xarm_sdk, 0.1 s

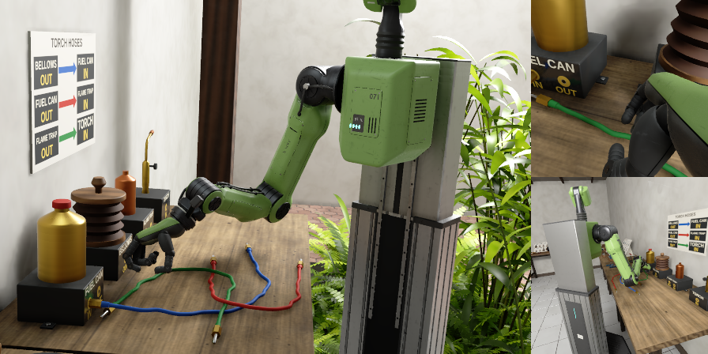R 518 -284 32, 39 29 -88, 59 -81 0, 17, tips 17 24 106, 17 69 107, 7 43 75, -10 40 66. Base. Camera 1416 780 558, -75 -62 -21, -65 76 6
arm.set_servo_cartesian([518.2, -284.0, 32.1, -179.8, -28.7, 36.1])
arm.set_gripper_position(148)
arm.move_thumb(17.0, 24.3, 106.4)
arm.move_index(17.1, 68.8, 107.3)
arm.move_middle(6.6, 43.4, 74.5)
arm.move_ring(-10.0, 40.1, 66.1)
base.move(0.0, 0.0, 0.0)

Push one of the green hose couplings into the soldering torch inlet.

arm.set_servo_cartesian([534.4, -292.7, 12.8, -179.7, -28.3, 36.1])
arm.set_gripper_position(149)
arm.move_thumb(16.8, 23.6, 106.5)
arm.move_middle(6.6, 43.4, 74.6)
arm.move_ring(-10.0, 40.2, 66.5)
